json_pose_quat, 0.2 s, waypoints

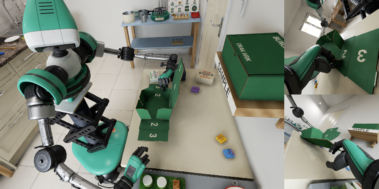R 534 -313 64, 29 76 -59, 21 55 81, 35, tips 15 22 125, 24 72 126, 6 72 125, -10 40 66, -22 39 59. L 584 167 49, 14 -54 -83, 62 70 -35, 0, tips 15 -39 123, 25 -51 124, 7 -50 125, -10 -43 56, -22 -42 51. Base. Camera 681 -636 784, -23 69 -69, 97 20 -11
{"right": {"position": [0.534, -0.313, 0.064], "rotation": [0.081, 0.164, 0.876, 0.447], "gripper": 0.035, "thumb": [0.015, 0.022, 0.125], "index": [0.024, 0.072, 0.126], "middle": [0.006, 0.072, 0.125], "ring": [-0.010, 0.040, 0.066], "little": [-0.022, 0.039, 0.059]}, "left": {"position": [0.584, 0.167, 0.049], "rotation": [0.160, 0.297, 0.909, -0.245], "gripper": 0.000, "thumb": [0.015, -0.039, 0.123], "index": [0.025, -0.051, 0.124], "middle": [0.007, -0.050, 0.125], "ring": [-0.010, -0.043, 0.056], "little": [-0.022, -0.042, 0.051]}, "base": [0.000, 0.000, 0.000]}

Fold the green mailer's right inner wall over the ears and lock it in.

{"right": {"position": [0.550, -0.280, 0.074], "rotation": [0.099, 0.200, 0.868, 0.443], "gripper": 0.036, "middle": [0.006, 0.073, 0.125], "little": [-0.021, 0.040, 0.058]}, "left": {"position": [0.582, 0.164, 0.044], "rotation": [0.162, 0.282, 0.917, -0.230], "thumb": [0.020, -0.070, 0.107], "index": [0.020, -0.037, 0.117], "middle": [0.005, -0.037, 0.118], "ring": [-0.010, -0.043, 0.055], "little": [-0.021, -0.040, 0.052]}}
